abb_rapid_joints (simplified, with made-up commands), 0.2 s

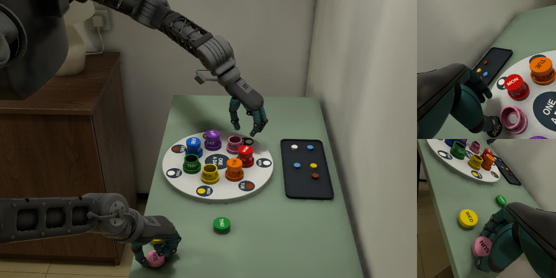R joints 41 86 -90 128 28 -22 34, 326 -275 19, -1 0 -100, 76 65 -1, 35, tips 15 20 124, 24 70 125, 6 70 126, -10 40 66. L joints 40 47 -62 111 35 -59 36, 515 132 81, 0 0 -100, -90 43 0, 34, tips 15 -22 124, 24 -71 125, 6 -71 125, -10 -40 66. Torso joints 475. Base. Camera 493 -952 799, -6 82 -57, 100 7 -1
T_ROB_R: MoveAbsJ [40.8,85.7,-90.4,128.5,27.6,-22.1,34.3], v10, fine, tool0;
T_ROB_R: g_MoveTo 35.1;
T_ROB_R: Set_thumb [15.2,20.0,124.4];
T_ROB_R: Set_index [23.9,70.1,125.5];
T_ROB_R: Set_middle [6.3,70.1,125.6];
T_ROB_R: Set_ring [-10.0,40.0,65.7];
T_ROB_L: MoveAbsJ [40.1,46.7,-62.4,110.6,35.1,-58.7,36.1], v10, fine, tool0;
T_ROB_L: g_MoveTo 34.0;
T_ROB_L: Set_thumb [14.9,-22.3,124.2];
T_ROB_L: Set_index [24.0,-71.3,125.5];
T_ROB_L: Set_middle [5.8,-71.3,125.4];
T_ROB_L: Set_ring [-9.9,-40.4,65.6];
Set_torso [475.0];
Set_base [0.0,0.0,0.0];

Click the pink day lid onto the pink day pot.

T_ROB_R: MoveAbsJ [40.9,85.8,-90.3,128.7,27.7,-22.2,34.2], v10, fine, tool0;
T_ROB_R: g_MoveTo 20.4;
T_ROB_R: Set_thumb [15.2,22.0,124.4];
T_ROB_R: Set_index [23.5,69.1,125.4];
T_ROB_R: Set_middle [6.3,69.1,125.6];
T_ROB_R: Set_ring [-10.2,40.0,65.7];
T_ROB_L: MoveAbsJ [41.5,46.1,-62.0,107.1,37.6,-57.4,33.3], v150, fine, tool0;
T_ROB_L: g_MoveTo 33.8;
T_ROB_L: Set_thumb [14.7,-22.5,124.2];
T_ROB_L: Set_index [24.0,-71.1,125.4];
T_ROB_L: Set_middle [5.8,-72.0,125.4];
T_ROB_L: Set_ring [-9.9,-40.4,65.8];
Set_base [-0.1,0.0,0.0];
